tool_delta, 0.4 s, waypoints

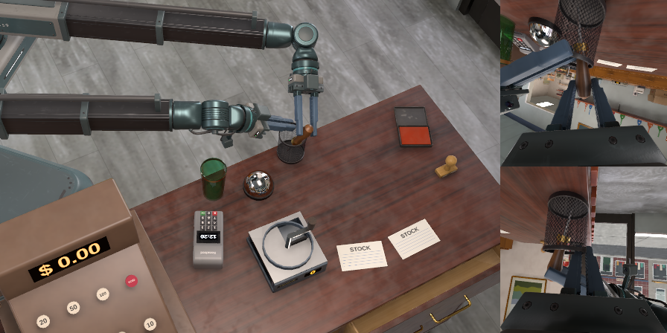R 177 1521 1025, 79 55 28, -34 1 94, 6. L 216 1486 984, 3 39 -92, 94 29 16, 27. Camera 1607, 4 86 51, 100 -5 0

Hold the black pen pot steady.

R500500500500500500494 L499501500500500500525
